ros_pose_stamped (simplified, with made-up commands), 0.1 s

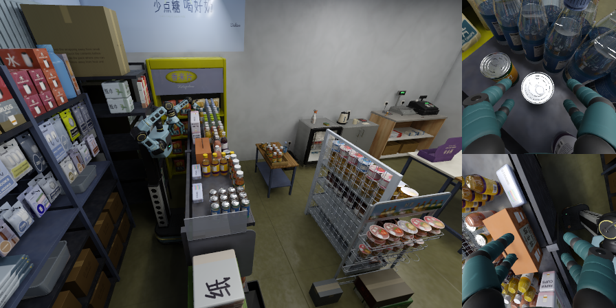R 281 -294 291, 21 -7 -97, -93 28 -22, 74, tips 18 -45 131, 19 45 131, -19 45 131, -19 -45 131. L 354 829 126, 49 43 -75, 66 -75 0, 82, tips 19 49 131, 19 -49 131, -19 -49 131, -19 49 131. Base. Camera 614 -1762 926, 6 86 -50, 100 -7 0
right_pose: {position: {x: 0.2811, y: -0.2945, z: 0.2911}, orientation: {x: -0.592, y: 0.798, z: -0.091, w: 0.066}}
right_gripper: {position: 0.0739}
right_thumb: {thumb_x: 0.0185, thumb_y: -0.0451, thumb_z: 0.1311}
right_index: {index_x: 0.0186, index_y: 0.0450, index_z: 0.1313}
right_middle: {middle_x: -0.0186, middle_y: 0.0448, middle_z: 0.1313}
right_ring: {ring_x: -0.0186, ring_y: -0.0454, ring_z: 0.1309}
left_pose: {position: {x: 0.3536, y: 0.8290, z: 0.1258}, orientation: {x: -0.876, y: -0.332, z: -0.329, w: 0.122}}
left_gripper: {position: 0.0823}
left_thumb: {thumb_x: 0.0188, thumb_y: 0.0493, thumb_z: 0.1308}
left_index: {index_x: 0.0186, index_y: -0.0493, index_z: 0.1314}
left_middle: {middle_x: -0.0186, middle_y: -0.0490, middle_z: 0.1313}
left_ring: {ring_x: -0.0186, ring_y: 0.0489, ring_z: 0.1311}
base: {forward: 0.0000, left: 0.0000, turn_left: 0.000}

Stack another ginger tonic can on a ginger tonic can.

right_pose: {position: {x: 0.2812, y: -0.2945, z: 0.2911}, orientation: {x: -0.592, y: 0.798, z: -0.091, w: 0.067}}
right_thumb: {thumb_x: 0.0184, thumb_y: -0.0449, thumb_z: 0.1311}
right_index: {index_x: 0.0186, index_y: 0.0456, index_z: 0.1313}
right_middle: {middle_x: -0.0186, middle_y: 0.0448, middle_z: 0.1314}
right_ring: {ring_x: -0.0186, ring_y: -0.0456, ring_z: 0.1310}
left_pose: {position: {x: 0.3543, y: 0.8299, z: 0.1229}, orientation: {x: -0.876, y: -0.335, z: -0.327, w: 0.122}}
left_gripper: {position: 0.0793}
left_thumb: {thumb_x: 0.0188, thumb_y: 0.0462, thumb_z: 0.1309}
left_index: {index_x: 0.0186, index_y: -0.0471, index_z: 0.1314}
left_middle: {middle_x: -0.0186, middle_y: -0.0469, middle_z: 0.1313}
left_ring: {ring_x: -0.0186, ring_y: 0.0465, ring_z: 0.1311}
base: {forward: 0.0000, left: 0.0001, turn_left: 0.000}
